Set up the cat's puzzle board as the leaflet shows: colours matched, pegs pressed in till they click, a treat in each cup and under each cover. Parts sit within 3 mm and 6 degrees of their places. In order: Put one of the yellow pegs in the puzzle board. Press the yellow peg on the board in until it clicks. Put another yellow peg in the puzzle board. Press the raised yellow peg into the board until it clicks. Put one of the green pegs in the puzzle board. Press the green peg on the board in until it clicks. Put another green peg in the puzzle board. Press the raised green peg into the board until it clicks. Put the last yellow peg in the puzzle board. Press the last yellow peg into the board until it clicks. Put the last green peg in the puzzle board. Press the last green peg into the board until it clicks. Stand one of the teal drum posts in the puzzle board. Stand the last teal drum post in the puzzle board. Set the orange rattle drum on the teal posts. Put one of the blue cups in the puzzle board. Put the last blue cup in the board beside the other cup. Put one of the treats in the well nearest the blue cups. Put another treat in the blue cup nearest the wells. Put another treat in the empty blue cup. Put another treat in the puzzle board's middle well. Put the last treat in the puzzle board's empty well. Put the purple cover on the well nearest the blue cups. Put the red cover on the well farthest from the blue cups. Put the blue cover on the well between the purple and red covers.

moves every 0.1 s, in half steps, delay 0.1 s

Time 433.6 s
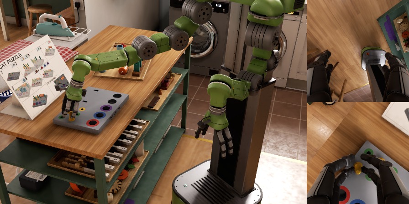C532 R404737606467594488468501595012t518486647i518514647m482515647r482485647e492672651 L561721532500600500441500581126t518574647i518426647m482426647r482574647e603686591

hold
hold
R504508502t500494499i500505500m500490494r500511494
R504506502t500489499i500511500m500497495r500504495
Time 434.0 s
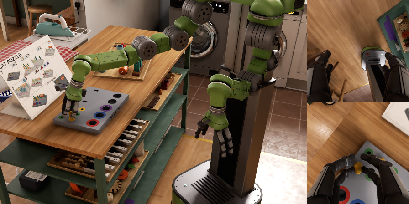C532 R404737606467594488468501595012t518486647i518514647m482515647r482485646e492672651 L561721532500600500441500581126t518574647i518426647m482426647r482574647e603686591

R504504502t500489500m500499496r500501496
R504498502m500500497r500499497
R504486502m500502499r500498499
R504472502m500503500r500497500
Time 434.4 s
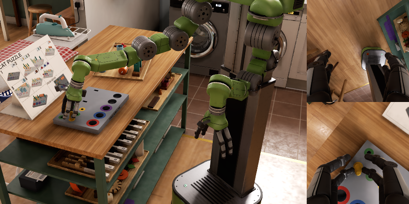C532 R404737607467594489468500595034t518475647i518525647m482517643r482484643e492673651 L560721532500600500441500581126t518574647i518426647m482426647r482574647e603686591

R501460502m500505502r500495502
R502458503m500507503r500493503
R501466502m500506503r500493503
R503484500
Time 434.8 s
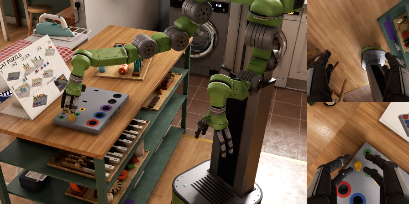C532 R404729607467594488468501595035t518474647i518525647m482522645r482478645e493671651 L561721532500600500441500581126t518574647i518426647m482426647r482574647e603686591

Rm500502501
hold
R502498503t500501500i500499500
Rt500506500i500495500m500495500r500504500
hold
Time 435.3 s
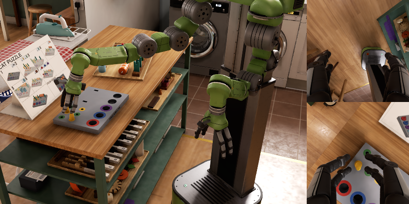C532 R404728607467594488468501595034t518475647i518525647m482525647r482475646e493670651 L561721532500600500441500581126t518574647i518426647m482426647r482574647e603686591

Rt500506500i500495500m500495500r500504500
Rt500506500i500495500m500495500r500504500
Rt500506500i500495500m500495500r500504500
Rt500506500i500495500m500495500r500504500
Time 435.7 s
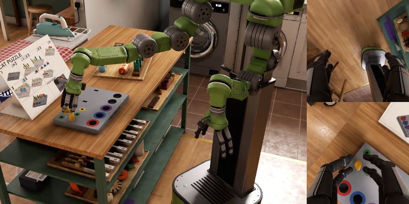C532 R404728607467594488468501595020t518483647i518519647m482519647r482480646e493670651 L561721532500600500441500581126t518574647i518426647m482426647r482574647e603686591

Rt500506500i500495500m500495500r500504500
Rt500506500i500495500m500495500r500504500
Rt500506500i500495500m500495500r500504500
Rt500506500i500495500m500495500r500504500
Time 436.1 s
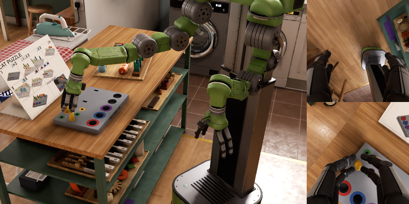C532 R404728607467594488468501595008t518489647i518514647m482514647r482484646e493670651 L561721532500600500441500581126t518574647i518426647m482426647r482574647e603686591

Rt500505500i500495500m500495500r500504500
Ri500495500m500495500r500504500
Ri500494500m500495500r500504501
Rm500496500r500504500
